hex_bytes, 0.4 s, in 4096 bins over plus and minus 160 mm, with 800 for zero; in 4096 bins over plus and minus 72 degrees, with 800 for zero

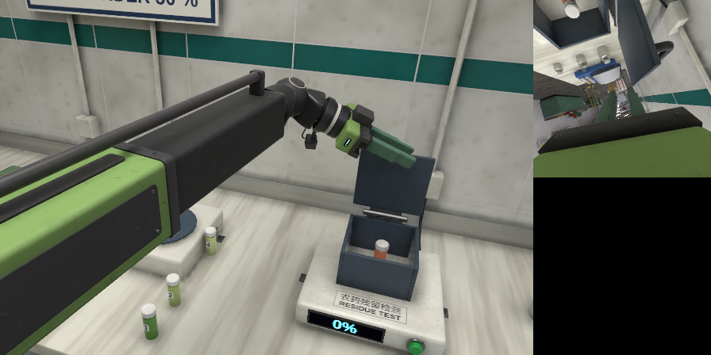R 283 327 721, 91 40 -9, 17 -17 97, 25. Camera 651, 1 47 88, 100 -3 0

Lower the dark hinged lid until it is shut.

7D19D274B86677A881C6F
